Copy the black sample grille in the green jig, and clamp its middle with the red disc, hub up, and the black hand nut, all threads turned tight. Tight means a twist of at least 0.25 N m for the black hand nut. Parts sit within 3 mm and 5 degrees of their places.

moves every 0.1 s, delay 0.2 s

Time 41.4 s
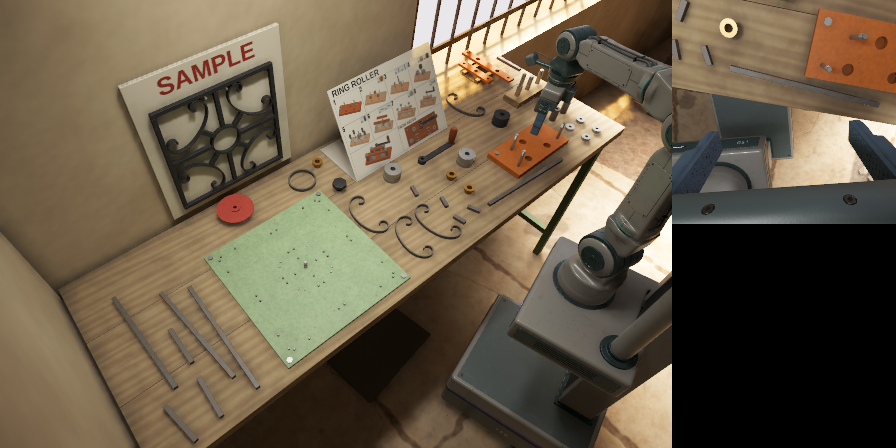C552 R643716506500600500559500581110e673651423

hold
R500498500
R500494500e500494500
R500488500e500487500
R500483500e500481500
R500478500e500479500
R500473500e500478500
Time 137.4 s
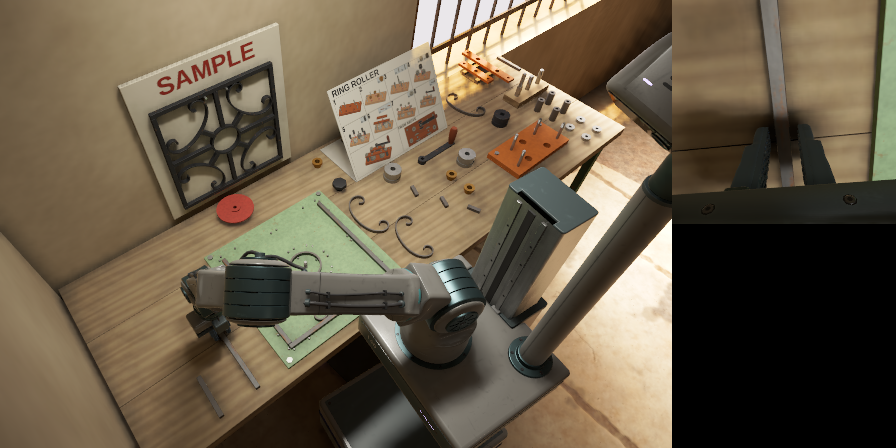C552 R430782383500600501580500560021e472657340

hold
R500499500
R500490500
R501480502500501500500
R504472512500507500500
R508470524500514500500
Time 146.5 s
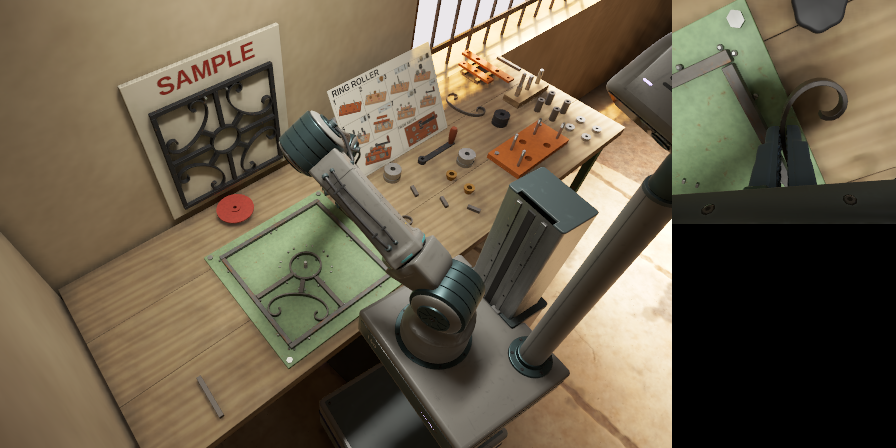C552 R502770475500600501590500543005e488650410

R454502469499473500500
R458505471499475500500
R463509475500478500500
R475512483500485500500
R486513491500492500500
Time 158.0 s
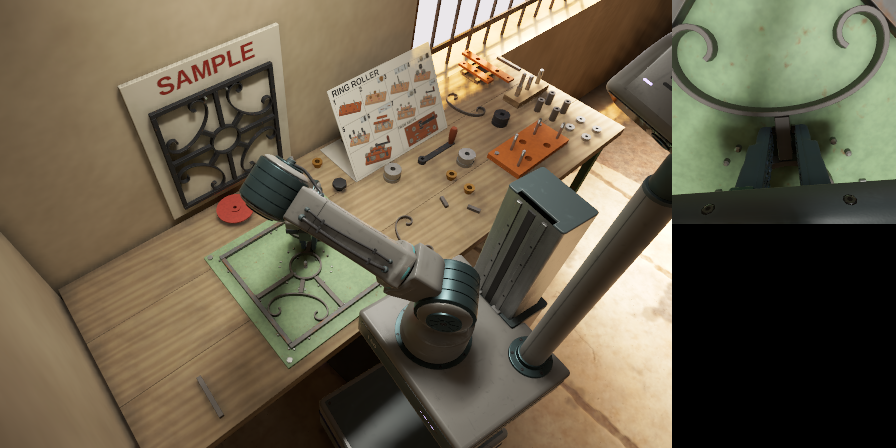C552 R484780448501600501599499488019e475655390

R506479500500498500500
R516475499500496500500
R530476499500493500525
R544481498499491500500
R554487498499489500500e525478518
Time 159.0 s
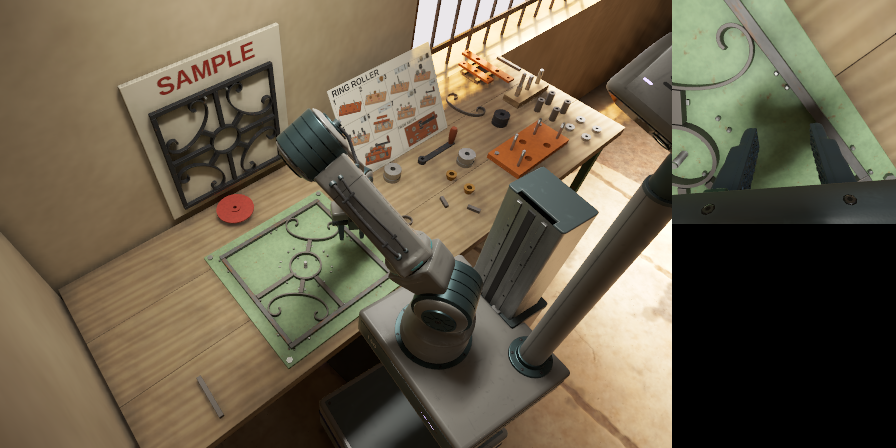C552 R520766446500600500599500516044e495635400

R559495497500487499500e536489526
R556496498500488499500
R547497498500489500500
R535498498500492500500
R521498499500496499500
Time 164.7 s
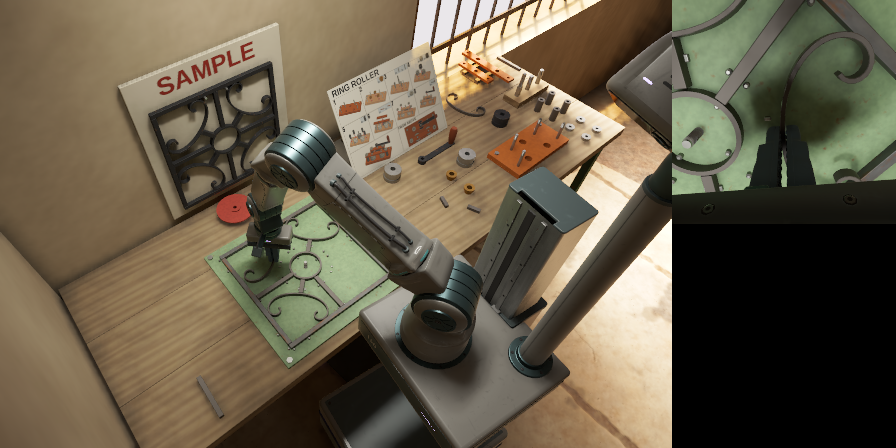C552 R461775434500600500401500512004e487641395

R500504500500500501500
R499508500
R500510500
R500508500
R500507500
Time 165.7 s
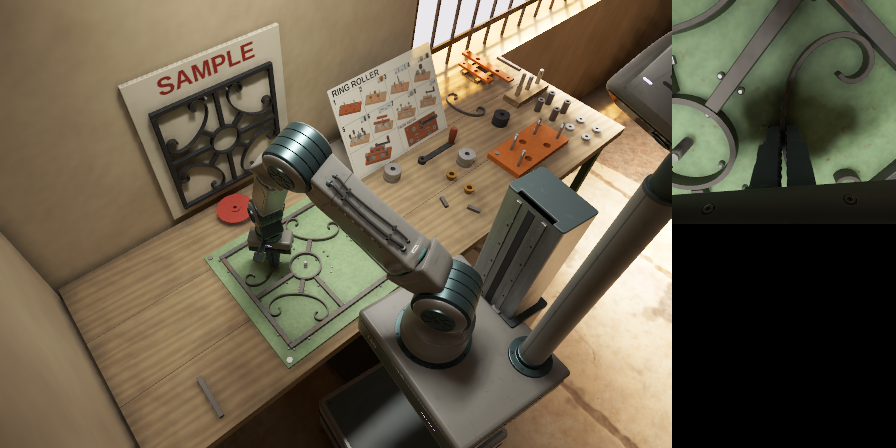C552 R460780434499600501401499511004e485645397

hold
hold
R499501500500499500510
R499501500500499500507
hold
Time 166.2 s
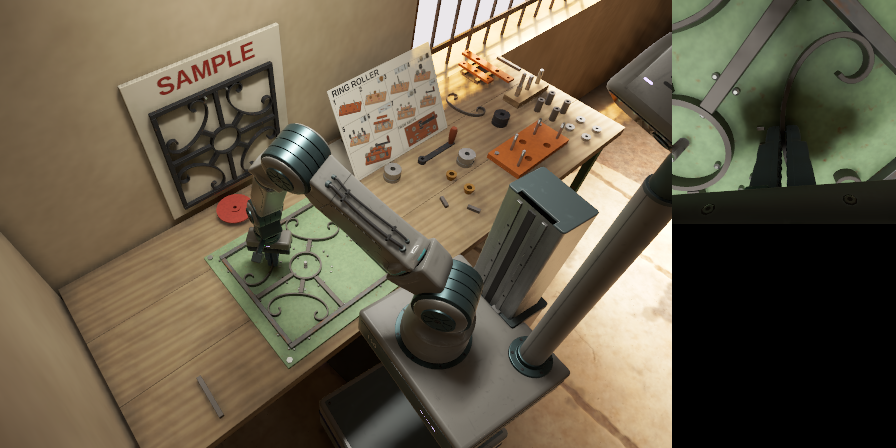C552 R459781434500600501401499511007e484645397

hold
R501495500
R501486500
R507478502500503501500
R518474506500507500500
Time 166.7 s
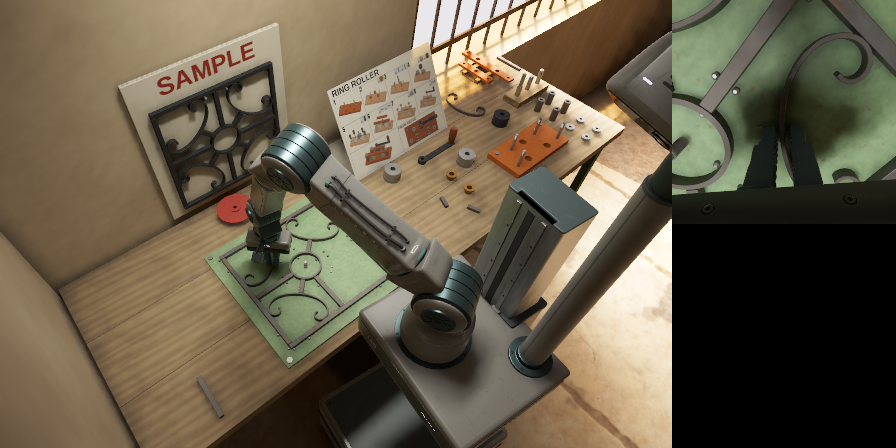C552 R459779434500600501401499511011e485643396

R532478512500513500533
R545486517501518500500e519483504
R555493520501521499500
R559497521501522499500
R560499523501523499500
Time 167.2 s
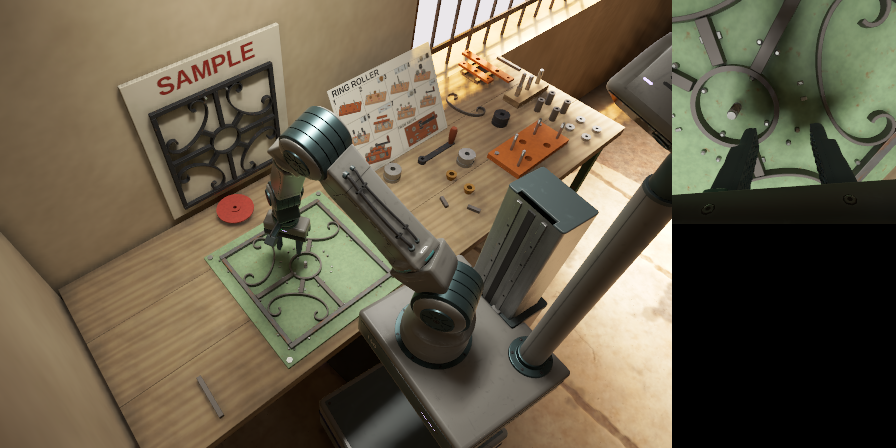C552 R477769440500600502406499534044e495634398

R561500523501524499500
R561500522501524499500
R561501521501524499500
R561501522501523498500e520501521
R561500522501523498500e519503520
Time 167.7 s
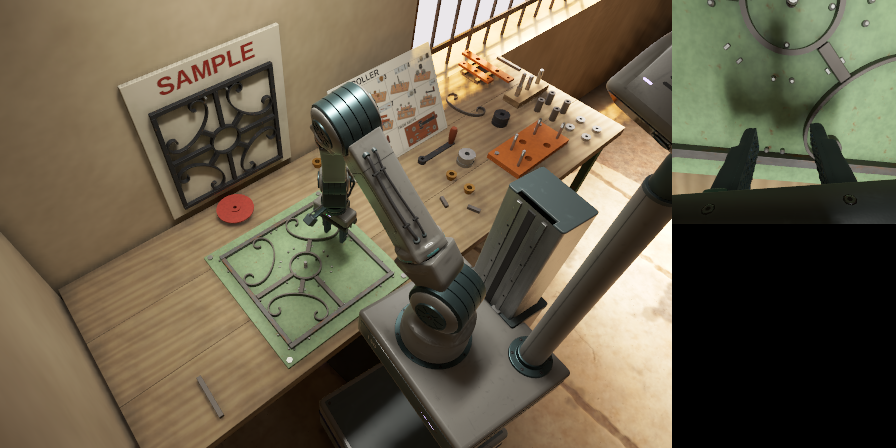C552 R509769451502600504429499570044e508631410

R561500522501523498500e520504521
R561500522501524499500e522505522
R561500522500524499500
R561500522500524498500
R561500521500523498500
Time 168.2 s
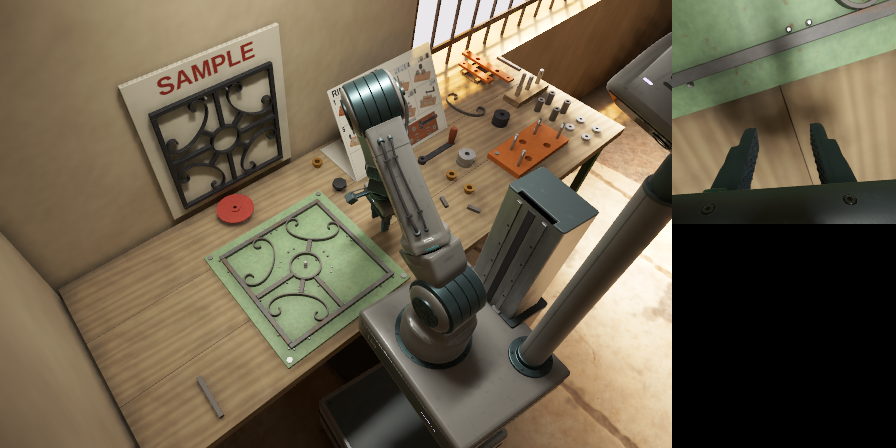C552 R541769462506600503464499593044e519633421

R561500521501523498500
R561499521500523498500
R560500521500524498500e516520524
R560500521500524498500e517523525
R561500521500523498500e520524525
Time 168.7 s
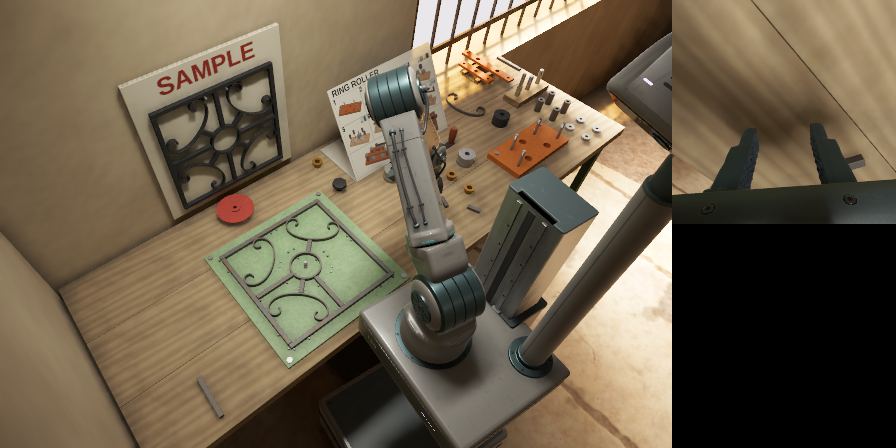C552 R572769472510600499506500600044e530641433

R560499521500522499500e523525524
R557500520500522499500
R547500516500519499500
R535500511500514499500
R521500507500508499500
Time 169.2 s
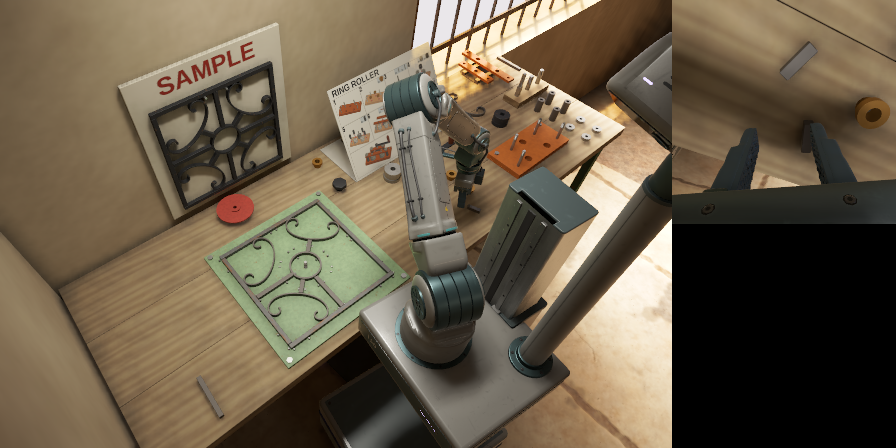C552 R602769482510599495544500590044e542653445

hold
R501500501
hold
hold
R502508498500500500480
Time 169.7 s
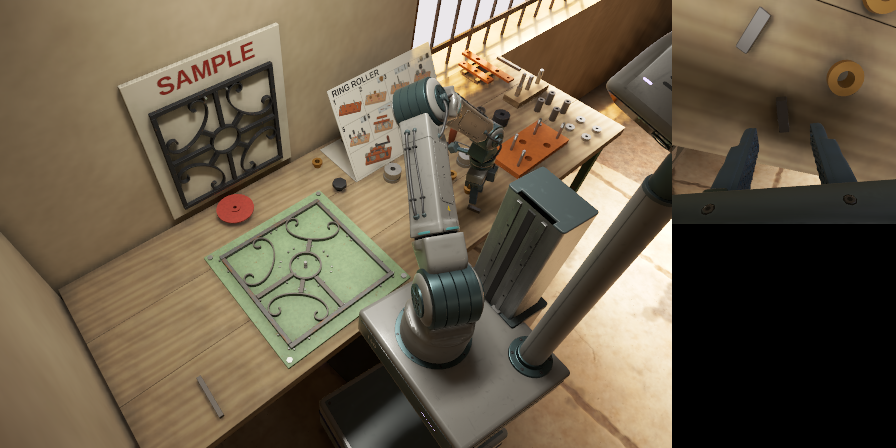C552 R607769483511599494550500587044e545656447

R504517497
R504524497
R502524499
R500520499
R500514499
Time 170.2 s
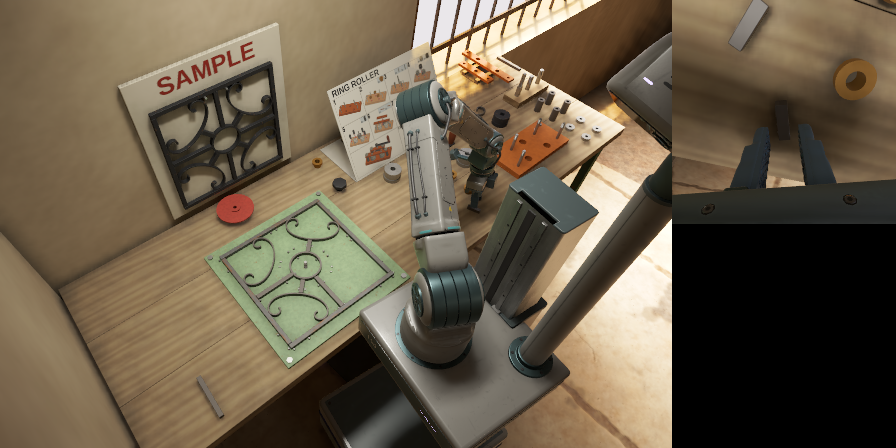C552 R609778482511599494550500587024e547661449

R500508500500501500500
R500504500
hold
hold
R500500500
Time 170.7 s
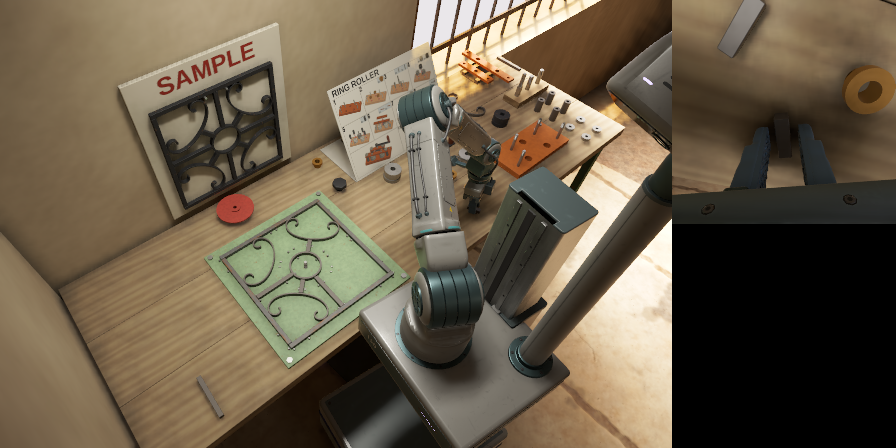C552 R609782482511599494551500586024e548663450

hold
R500500500500500500476
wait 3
R500498500
R500490500e494496498
R498481499
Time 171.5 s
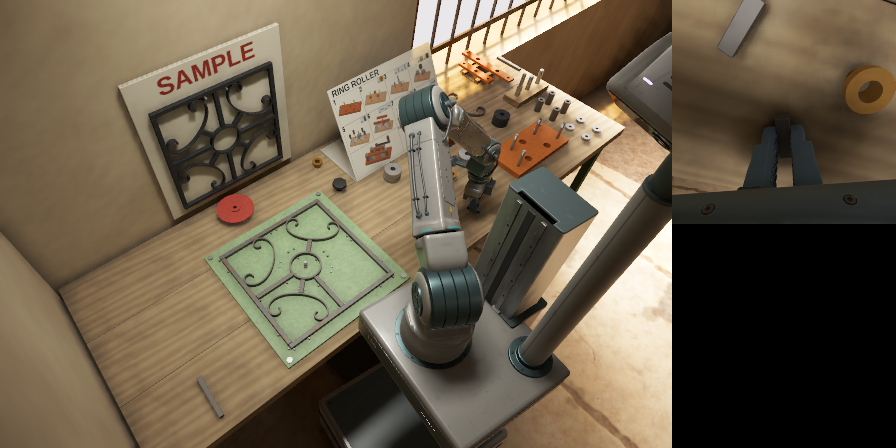C552 R609782482511599494551500586011e548663450

R488474495500499499500
R477472491499498499500
R462478486499496499500
R450487482499496499500
R443495479499495498500e457483477
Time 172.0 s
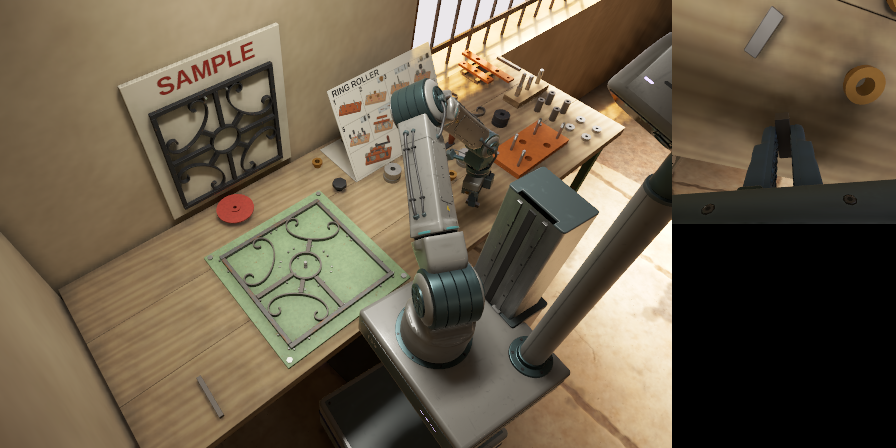C552 R602771480512599494549500587011e539653444

R440498478499495498500e455487476
R440500478498495498500e456489474
R440500478498495498500e458491473
R440500478499495499500e458493470
R440500478499495499500
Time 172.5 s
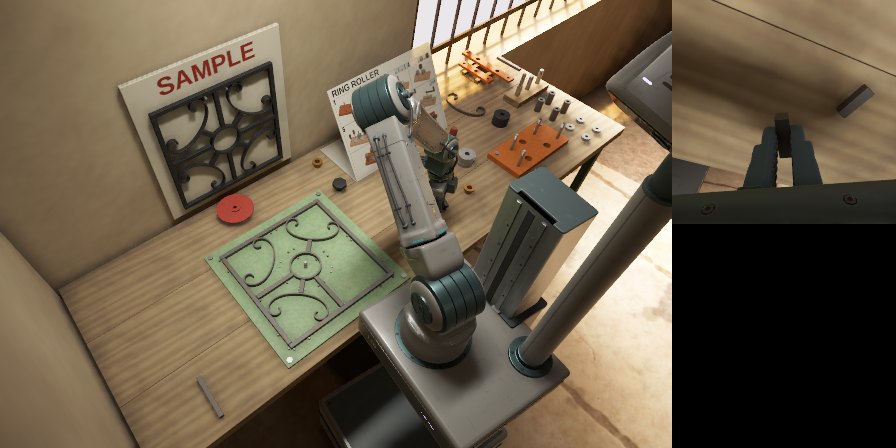C552 R572769470516599493541500591011e517646431

R440500478499495498500
R440500478499495498500
R440500477499495498500
R440500477499495498500e464502460
R440500478499495498500e465505458
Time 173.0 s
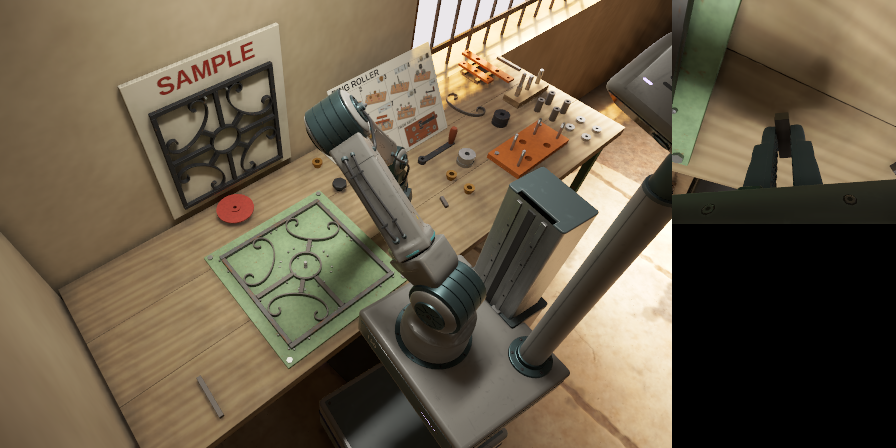C552 R541769459520598494533499595011e496644413

R440500478499495498500e469506458
R440500478499495499500e473507458
R440500478499495499500
R440500478500495498500
R440500478500495498500
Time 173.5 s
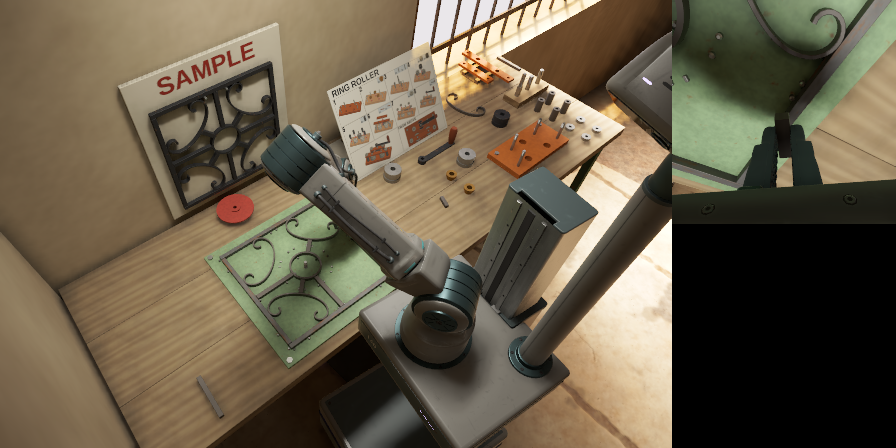C552 R510769448523597495524500597011e480647391

R441500478500495498500
R442501479499495498500e484515469
R445504480499495499500e485517473
R452507482500496499500
R466511488500497499500
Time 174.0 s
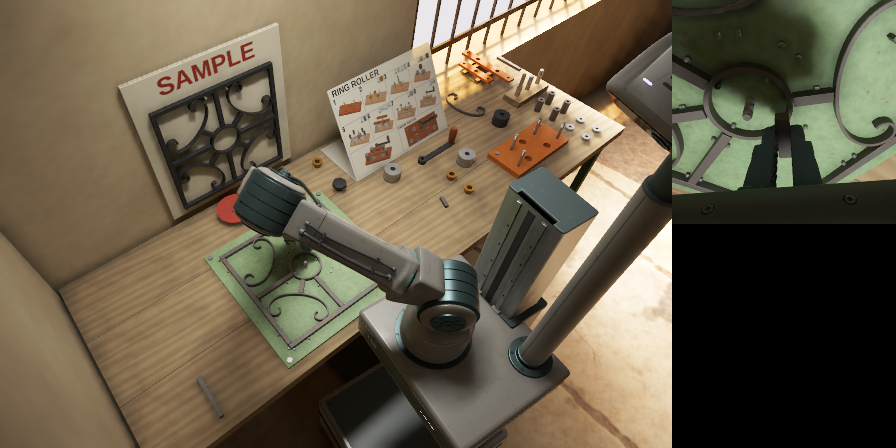C552 R479769438528596496515500599011e471654374

R480513494
R492510497
hold
hold
hold
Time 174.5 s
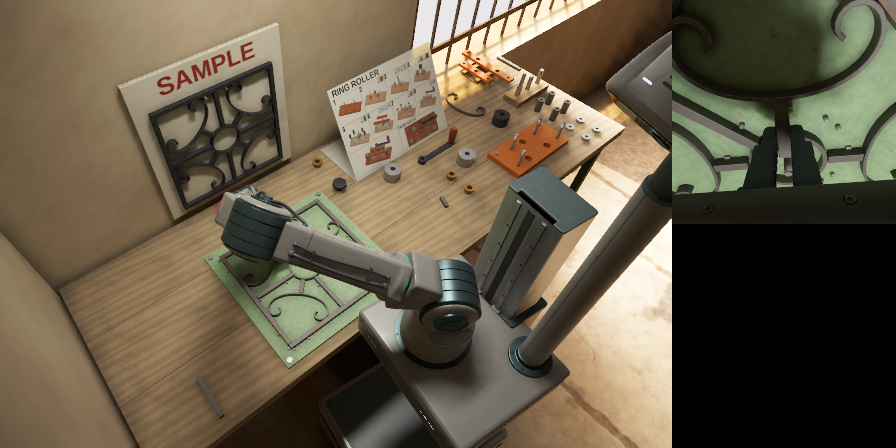C552 R466774433529596497512500599011e468660371

R500503500
R500506500
R500507500
R499506501
R499504500
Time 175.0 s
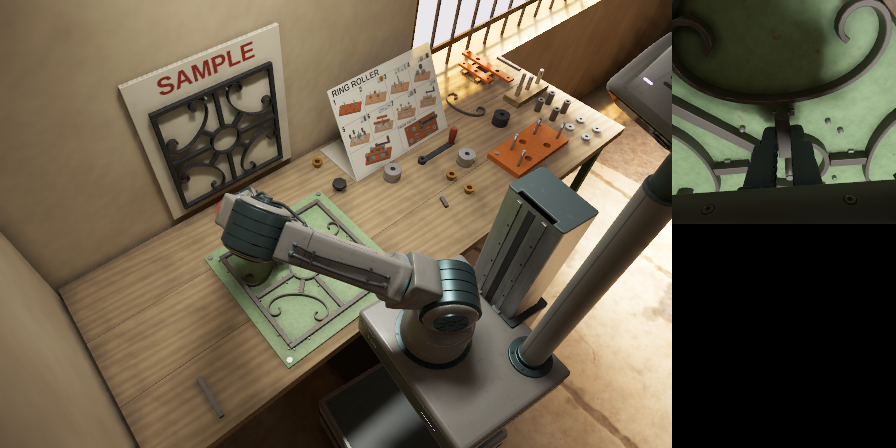C552 R466776433529596497512500599011e468661372

R498503500500500501500
R498502500501500505500
R499503500501500509500
R501503500501500511500
R501504500501500511500
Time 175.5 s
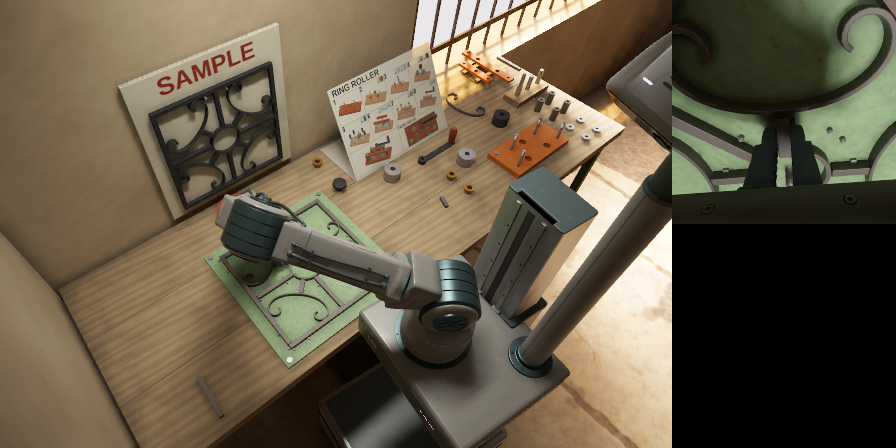C552 R465778433525597498512499599011e469659373

R500504500501500508500
R500503500
R500502500
hold
R500501500
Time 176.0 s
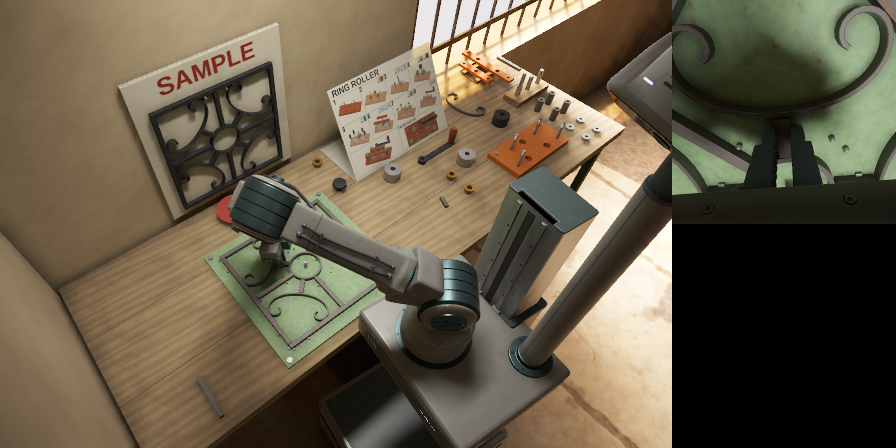C552 R466780433512599499512499599011e472654378

hold
hold
R500501500500500500510
R500501500500500500508
hold
hold
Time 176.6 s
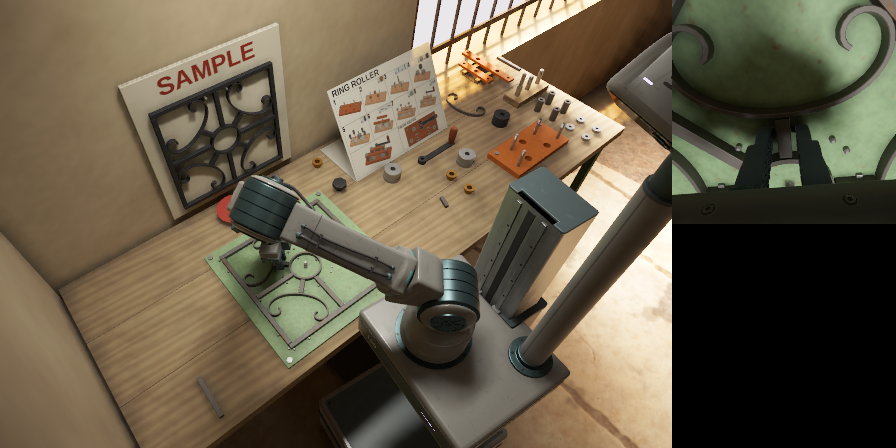C552 R466780433512599499512499599019e472655378

R500495500
R500486499
R498479493500501500500e506487486
R495475483500504501500e507484478
R490478469500507501525
R485484455500511502500
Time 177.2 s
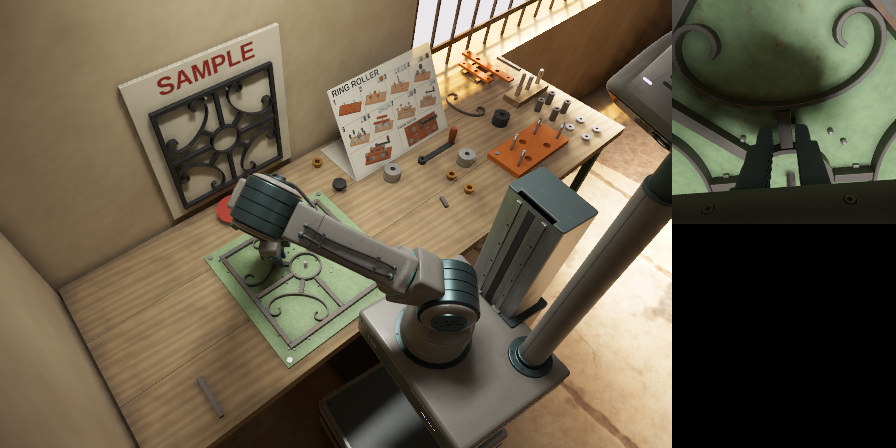C552 R465774432512599499513499599019e474650372

R482492446500513502500
R480497442500515502500
R480499440500515501500e506498454
R480499439501515501500e508500453
R480499439501515502500e511500454
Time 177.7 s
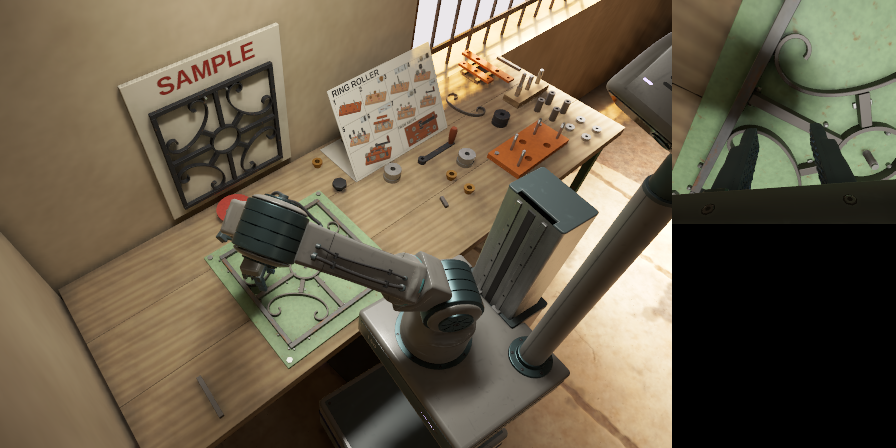C552 R456768407508600498534500594044e477644352

R480499440501515502500e512501457
R480499441501514502500e513503457
R480499440501514502500e515505458
R480499440501515502500e516507459
R481499440501515502500e516509460
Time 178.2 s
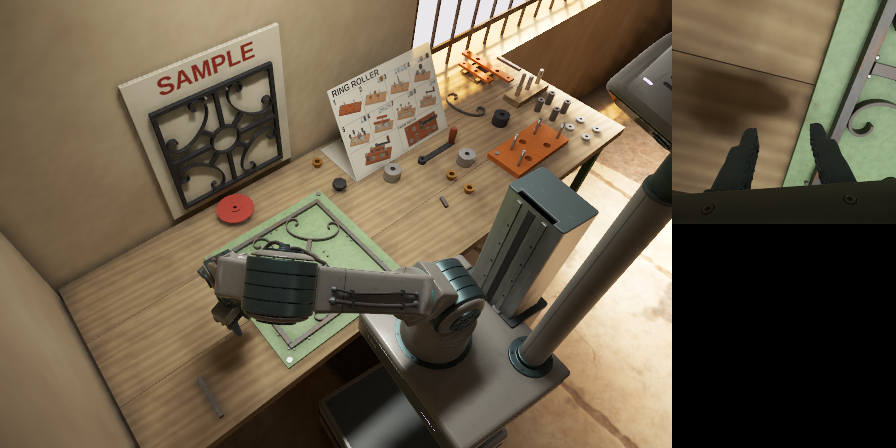C552 R445768376504600499557499582044e484646328

R481499442501515502500e516511462
R482499445501514501500e516513465
R485499453501512501500e513513472
R488499466501508501500e510509480
R493500480500505501500e505505489
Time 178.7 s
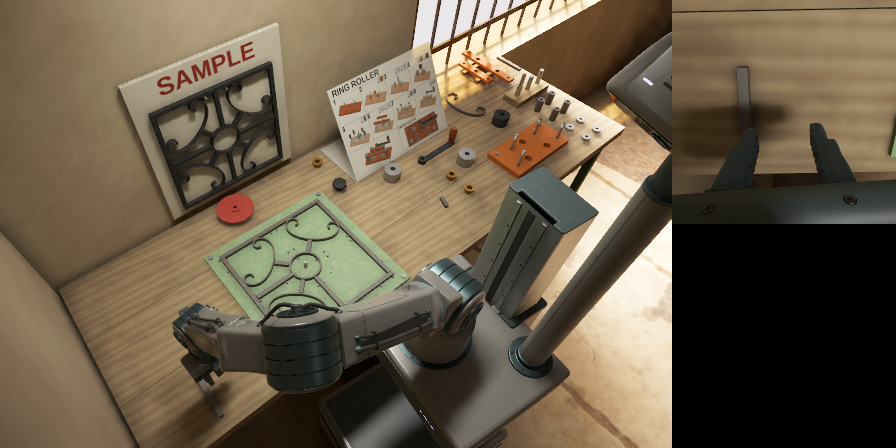C552 R435767346501600500577499564044e492651309

R497500492
hold
hold
R497505504500500500480
R494511508
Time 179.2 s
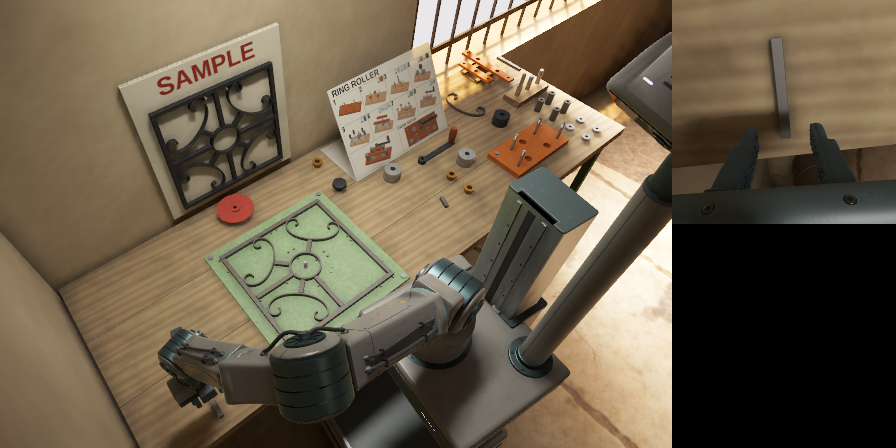C552 R432767339500600501580500559044e493653306

R491519511500499500500
R490523512
R494524508
R498521503
R500517500
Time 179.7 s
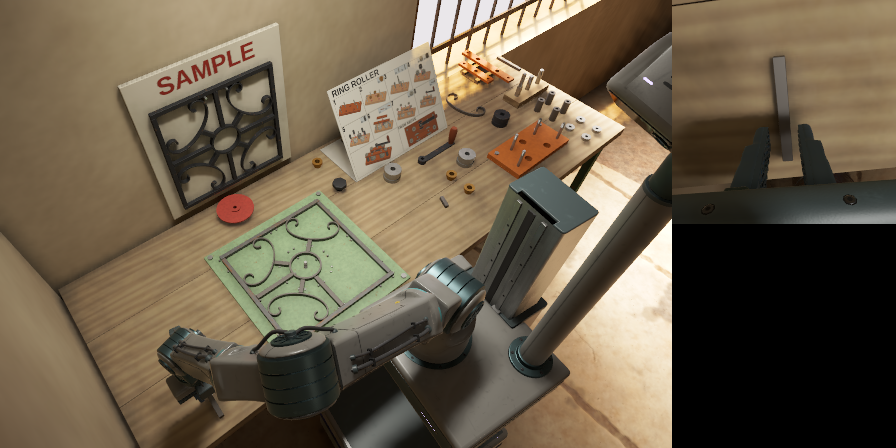C552 R429775343500600501580499560024e486659309

R500512500
R500508500
R500505499
R500502500
hold
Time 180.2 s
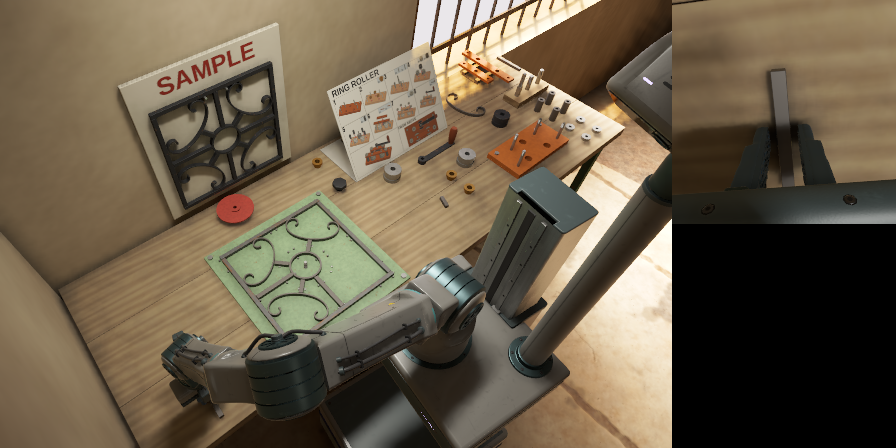C552 R429783344500600501580499560024e484663310

hold
hold
R500500500500500500476
hold
hold
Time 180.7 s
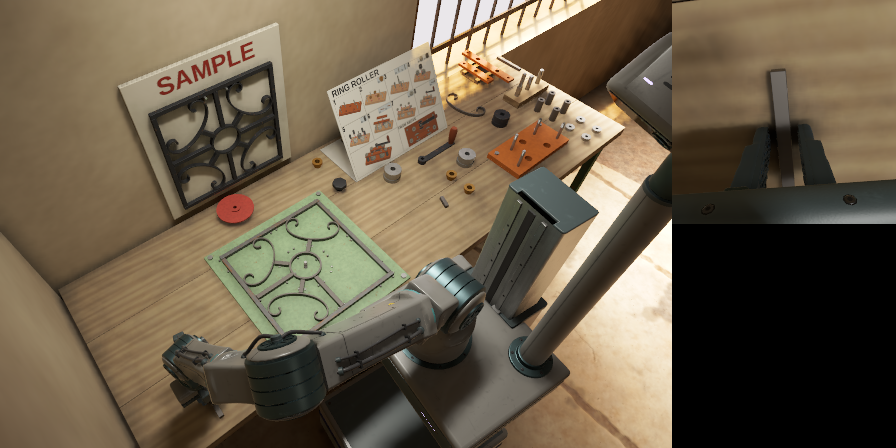C552 R429783344500600501580500560012e484663310

hold
R500498500
R500490500e505496497
R501480502
R504472512
R508470524
R513476540499499499500
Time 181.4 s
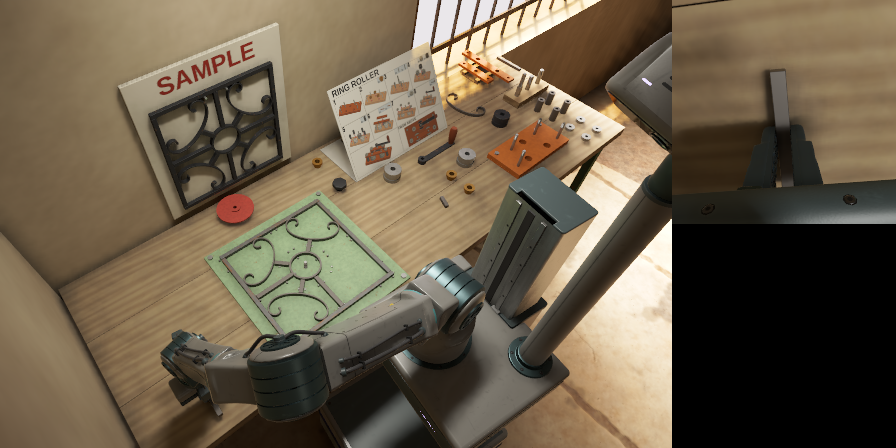C552 R429778344500600501580500560011e486659310

R517486551
R519494559498500498500e486489533
R520498561e484493535
R521500562499500499500e483496539
R521500562499499499500e484497540
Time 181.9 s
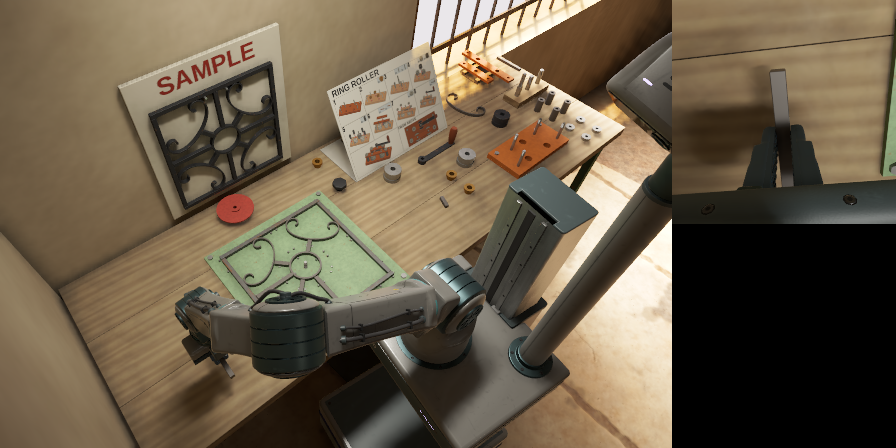C552 R437769368502600498580500561011e482650325

R521500562499499499500
R521500562499500499500
R521500562499500499500
R520500562499500499500
R520500562499500498500e489509545
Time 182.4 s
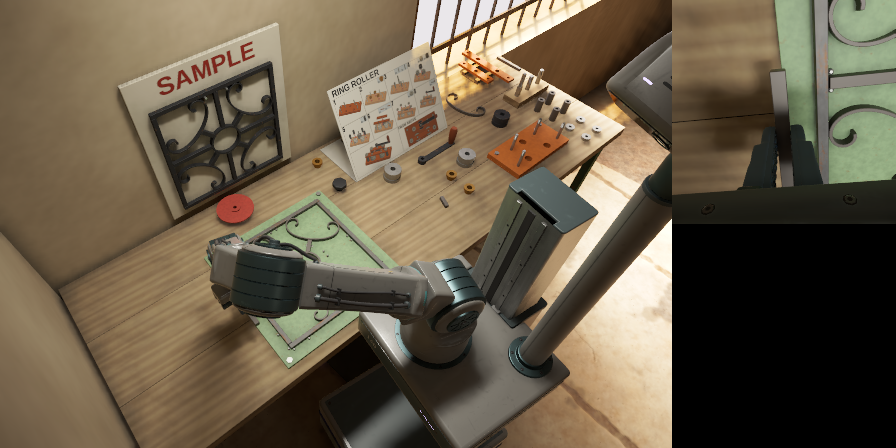C552 R449769400503600496579500561011e475649348

R521500562e491511545
R521500562499499499500e493512546
R521500561499499499500e496512547
R520502557e497515546
R517506551499500499500e498517542
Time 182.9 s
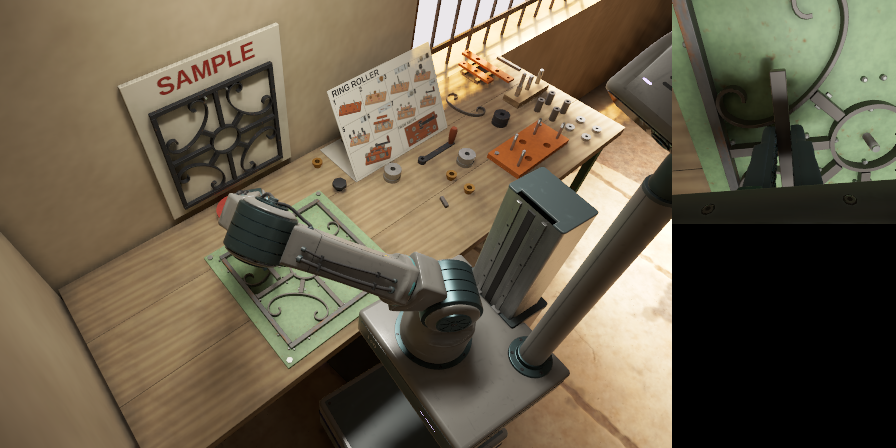C552 R460770431506600494578499562011e471654372

R512510536
R507512521
R503508508
hold
hold
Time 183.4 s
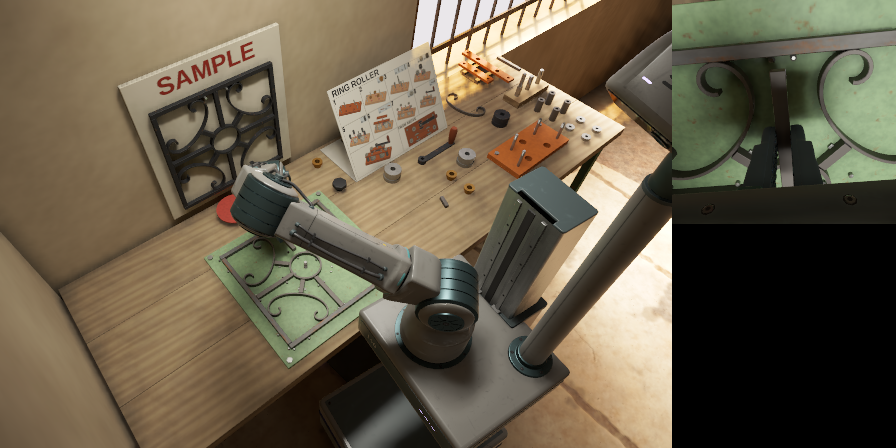C552 R467774451507599492578499562011e470661386

hold
hold
R500503500
R500507500
R500508500
R499507500
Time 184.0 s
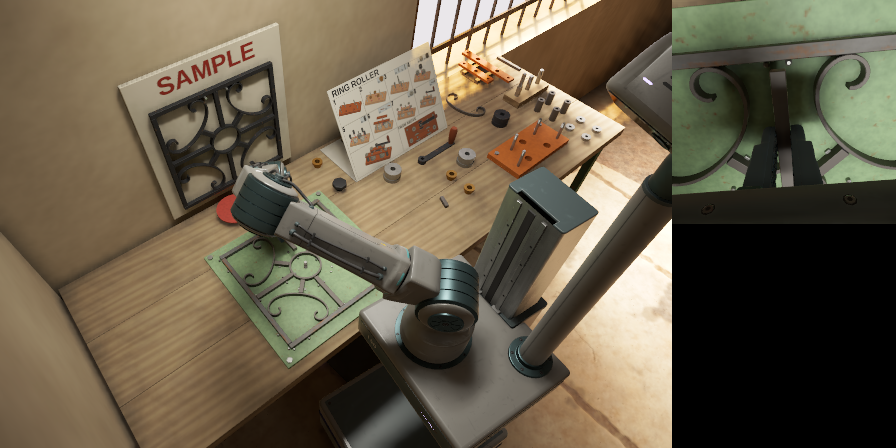C552 R467775451507599492578499562011e470662386

R499505501
R499504501
R499503501
R499502501500500501500
R499502501502500502500
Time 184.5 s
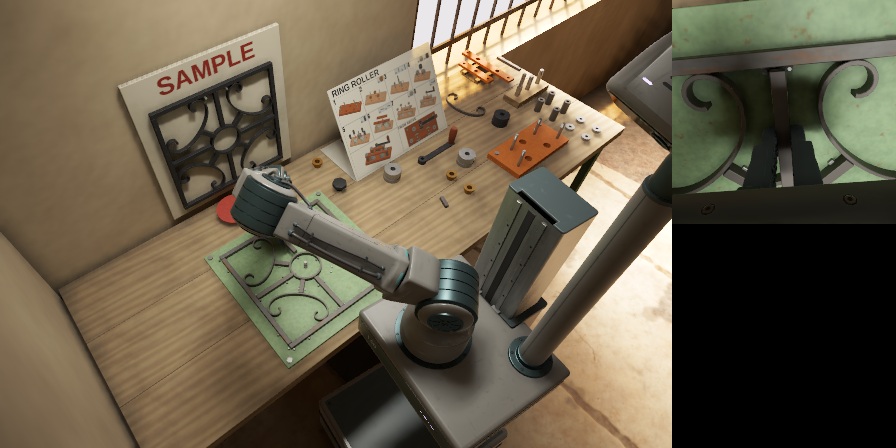C552 R467779451507599492578499562011e469664387

R500502501504500503500
R499503500505500504500
R499503500504500504500
R500503500503500503500
R500503500503500502500
